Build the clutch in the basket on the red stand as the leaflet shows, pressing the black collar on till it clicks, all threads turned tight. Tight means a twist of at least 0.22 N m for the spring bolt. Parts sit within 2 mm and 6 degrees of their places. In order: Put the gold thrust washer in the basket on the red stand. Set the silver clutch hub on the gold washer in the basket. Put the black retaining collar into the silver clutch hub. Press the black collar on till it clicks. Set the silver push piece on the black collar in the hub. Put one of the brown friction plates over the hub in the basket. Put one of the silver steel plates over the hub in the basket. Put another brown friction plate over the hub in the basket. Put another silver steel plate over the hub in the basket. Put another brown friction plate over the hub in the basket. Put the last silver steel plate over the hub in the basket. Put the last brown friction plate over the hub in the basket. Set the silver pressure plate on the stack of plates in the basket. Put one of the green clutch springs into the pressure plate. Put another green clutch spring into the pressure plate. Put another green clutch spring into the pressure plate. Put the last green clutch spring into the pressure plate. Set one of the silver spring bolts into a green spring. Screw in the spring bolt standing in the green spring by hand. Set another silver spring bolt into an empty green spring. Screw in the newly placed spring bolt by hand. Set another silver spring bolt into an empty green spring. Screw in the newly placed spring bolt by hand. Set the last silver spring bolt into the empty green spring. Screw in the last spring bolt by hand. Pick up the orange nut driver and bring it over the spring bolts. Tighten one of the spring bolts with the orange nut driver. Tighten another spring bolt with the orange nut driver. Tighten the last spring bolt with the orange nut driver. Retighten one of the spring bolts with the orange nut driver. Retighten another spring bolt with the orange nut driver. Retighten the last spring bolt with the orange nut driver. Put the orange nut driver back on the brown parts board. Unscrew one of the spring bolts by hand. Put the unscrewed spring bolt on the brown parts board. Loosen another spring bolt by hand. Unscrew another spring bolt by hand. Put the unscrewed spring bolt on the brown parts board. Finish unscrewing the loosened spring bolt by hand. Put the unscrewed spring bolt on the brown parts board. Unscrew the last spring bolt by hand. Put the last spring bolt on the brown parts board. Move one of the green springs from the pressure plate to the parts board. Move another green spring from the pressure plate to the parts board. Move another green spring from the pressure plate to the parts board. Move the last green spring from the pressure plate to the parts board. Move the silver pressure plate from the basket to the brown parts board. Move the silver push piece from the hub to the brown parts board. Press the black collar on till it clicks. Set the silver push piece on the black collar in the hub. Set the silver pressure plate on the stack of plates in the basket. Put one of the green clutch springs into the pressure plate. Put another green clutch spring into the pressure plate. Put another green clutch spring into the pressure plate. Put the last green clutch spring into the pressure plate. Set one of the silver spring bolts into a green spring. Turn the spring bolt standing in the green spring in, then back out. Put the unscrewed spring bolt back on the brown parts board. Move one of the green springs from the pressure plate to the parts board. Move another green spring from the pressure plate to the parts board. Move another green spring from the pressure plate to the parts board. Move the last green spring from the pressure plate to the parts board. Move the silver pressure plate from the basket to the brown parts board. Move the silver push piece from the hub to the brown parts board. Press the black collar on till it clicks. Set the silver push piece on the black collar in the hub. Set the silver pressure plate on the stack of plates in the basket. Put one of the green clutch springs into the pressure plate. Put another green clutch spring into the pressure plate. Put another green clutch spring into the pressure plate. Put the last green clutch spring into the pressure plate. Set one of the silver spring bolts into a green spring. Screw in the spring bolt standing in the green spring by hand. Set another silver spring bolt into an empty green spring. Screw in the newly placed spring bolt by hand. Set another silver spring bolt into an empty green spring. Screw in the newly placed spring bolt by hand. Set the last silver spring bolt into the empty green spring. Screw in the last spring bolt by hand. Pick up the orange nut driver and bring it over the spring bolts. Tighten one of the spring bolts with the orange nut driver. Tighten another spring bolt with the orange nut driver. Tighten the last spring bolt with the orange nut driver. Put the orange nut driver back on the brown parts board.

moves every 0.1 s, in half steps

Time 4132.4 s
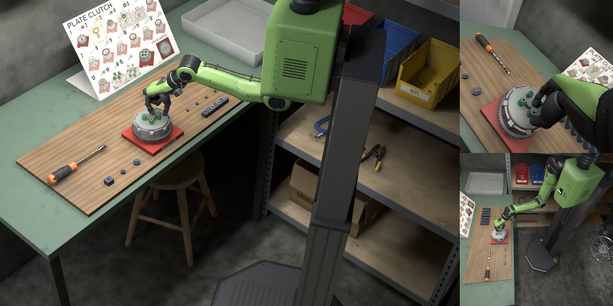C543 R456831657500600500407500537011t508529625i523564626m507545575r490541567e551790634

Rt493507500i506493500
Rt500507499i500493499
Rt505508499i496493499
Rt506506499i496494499
Rt505503500i497497499
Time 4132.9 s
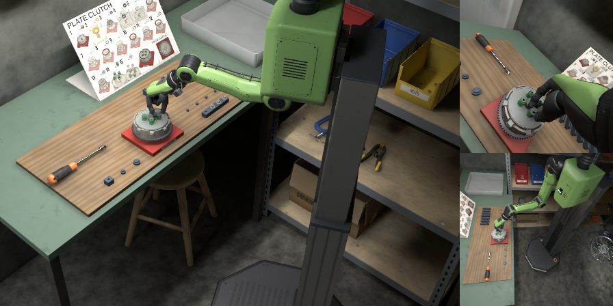C543 R456831657500600500407500537000t503538624i527555626m507545575r490541567e551790634

Rt505502500
Rt505502500i497498499
Rt506501500i497498499
Rt506501499i496498499
Rt507502499i496498499
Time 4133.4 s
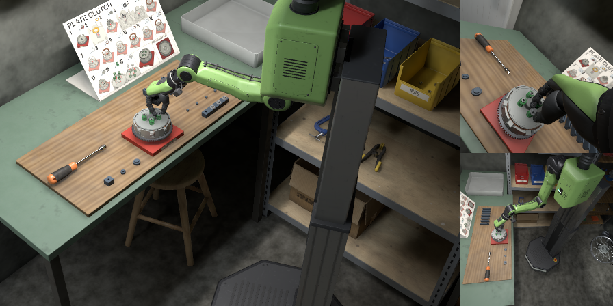C543 R456831657500600500407500536001t506536624i523558626m507545575r490541567e551790634

Rt507502499
Ri497497499
hold
Rt501497500i500503500
Rt500495500i502505500
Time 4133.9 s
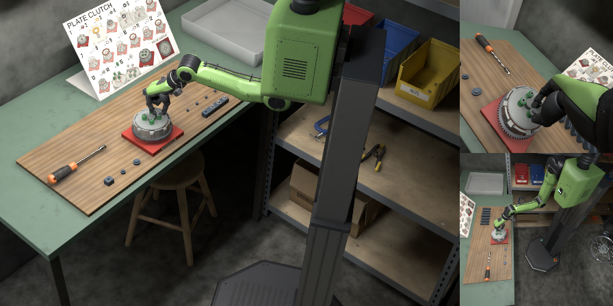C543 R456831657500600500407500536005t509533624i520561626m507545575r490541567e551790634

Rt499495500
Rt496498500i505501500
Rt493502500i506498500
Rt492505500i507495500
Rt495506500i504495499
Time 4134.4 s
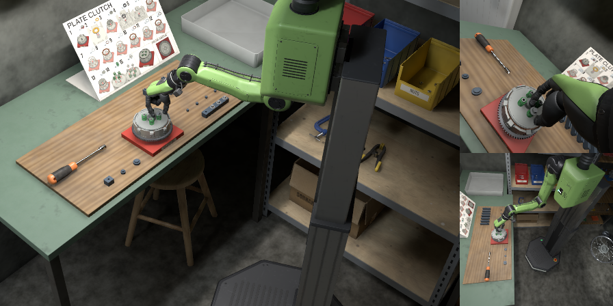C543 R456831657500600500407500537005t501532624i529560626m507545575r490541567e551790634

Rt500506500i500495499
Rt505507500i497494499
Rt506507500i495494499
Rt506504500
Ri498497499
Rt504502500
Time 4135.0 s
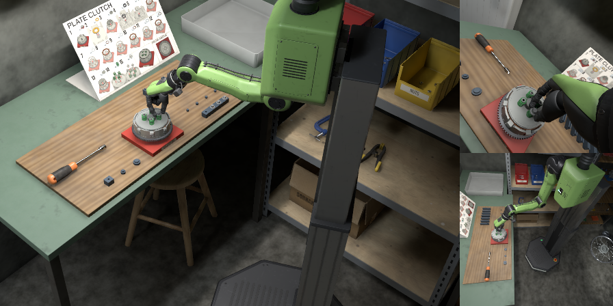C543 R456831657500600500407500537000t504537625i526556626m507545575r490541567e551790634

R500502500i499497499
Rt504502500i498497499
hold
Rt505502499
Ri498497499
hold
Rt500499500i501501500
Rt497497500i503503500
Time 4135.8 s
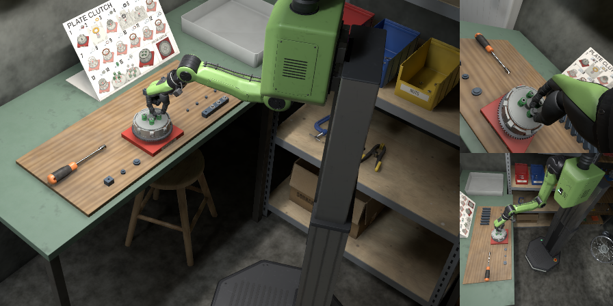C543 R456831657500600500407500536000t505536624i524557626m507545575r490541567e551790634

Ri504504500
Rt497498500i503502500
Ri502500500
Rt498501500i502499500
Rt498502500i502498500
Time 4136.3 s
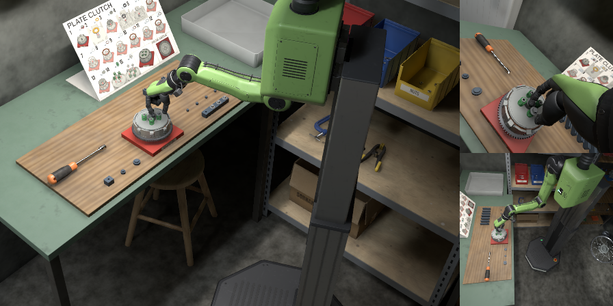C543 R456831657500600500407500537004t501534624i529560626m507545575r490541567e551790634

Rt500503500i499497499
Rt504505500i497495499
Rt506506500i495494499
Rt506504500
hold
Ri498497499
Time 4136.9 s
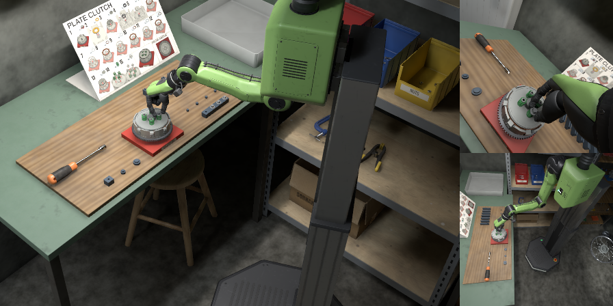C543 R456831657500600500407500537000t504537624i526556626m507545575r490541567e551790634

Rt504503500
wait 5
Rt503504500i498496499
Rt501502500i500498499
Rt498498500i503502500
Rt497497500i504503500
Rt499495500i501505500
Rt504494500i495506500
Rt510493500i490506500
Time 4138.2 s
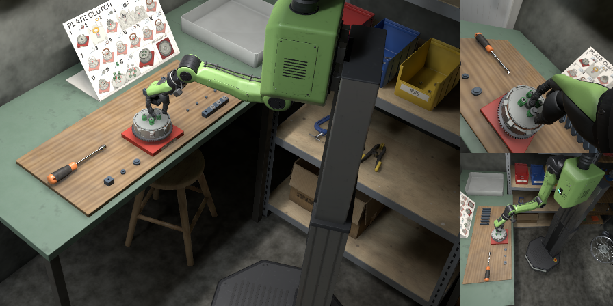C543 R456831657500600500407500537005t503533625i527561626m507545575r490541567e551790634

Rt511495500i489505500
Rt499501500i501500500
Rt502499500i497501500m500499499
Rt504499500m499498499r500499499
Ri494501499
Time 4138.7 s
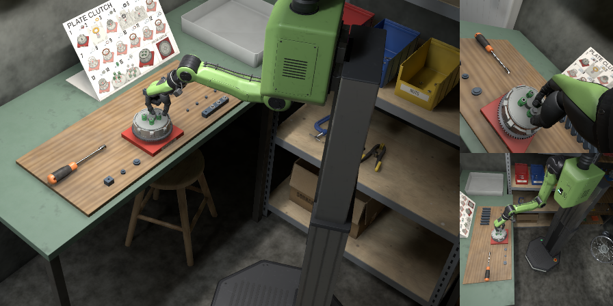C543 R456831657500600500407500537011t512529625i518565626m507544575r490541567e551790634

Rt503504499i497498499
Rt501507500i499494500
Ri500496500
Rt500499500i500495500
Rt500504499
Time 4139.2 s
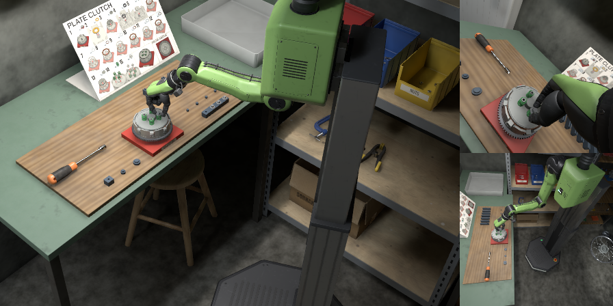C543 R456831657500600500407500537006t515531625i515562626m506543574r490540566e551790634

Rt501506498i501495499m500500498r500500498
Rt501507498m500500497r500500497
Rt501507498i501495498m500500497r500500497
Rm500500497r500500497
Rm500500497r500501498
Rr500501498
hold
